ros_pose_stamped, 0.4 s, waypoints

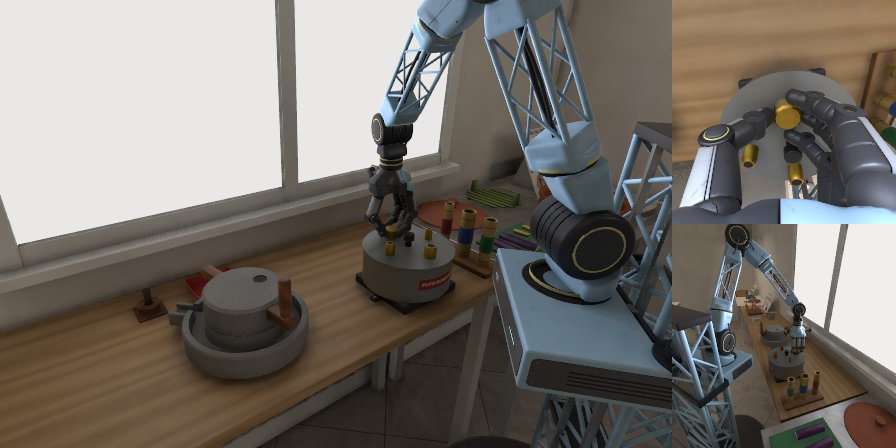R 432 -273 158, -5 -3 -100, -78 -62 6, 33, tips 0 -24 175, 30 10 174, 0 32 179, -30 11 174. Camera 361 797 657, 19 -89 -42, -98 -21 2
pose: {position: {x: 0.4322, y: -0.2726, z: 0.1579}, orientation: {x: 0.901, y: -0.433, z: -0.016, w: 0.025}}
gripper: {position: 0.0327}
thumb: {thumb_x: 0.0000, thumb_y: -0.0240, thumb_z: 0.1748}
index: {index_x: 0.0303, index_y: 0.0100, index_z: 0.1740}
middle: {middle_x: 0.0000, middle_y: 0.0320, middle_z: 0.1795}
ring: {ring_x: -0.0303, ring_y: 0.0111, ring_z: 0.1740}

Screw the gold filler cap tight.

pose: {position: {x: 0.4315, y: -0.2728, z: 0.1600}, orientation: {x: 0.898, y: -0.439, z: -0.016, w: 0.024}}
gripper: {position: 0.0294}
thumb: {thumb_x: 0.0000, thumb_y: -0.0251, thumb_z: 0.1749}
index: {index_x: 0.0303, index_y: 0.0099, index_z: 0.1735}
middle: {middle_x: 0.0000, middle_y: 0.0331, middle_z: 0.1795}
ring: {ring_x: -0.0303, ring_y: 0.0105, ring_z: 0.1734}
